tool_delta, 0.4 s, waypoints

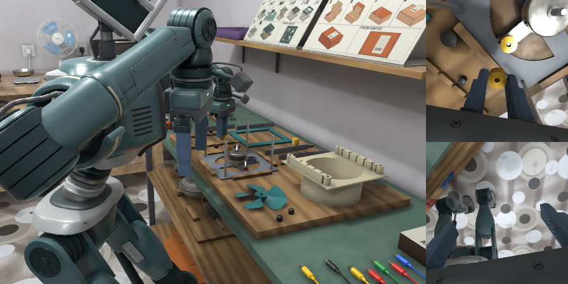R -32 233 606, 0 100 0, -18 0 -98, 110. L 35 420 1318, 0 100 0, -52 0 -85, 24. Base. Camera 1333, 0 33 95, 100 -1 0

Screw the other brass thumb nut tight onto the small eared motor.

R500500500 L584542480500500444476 B500500500
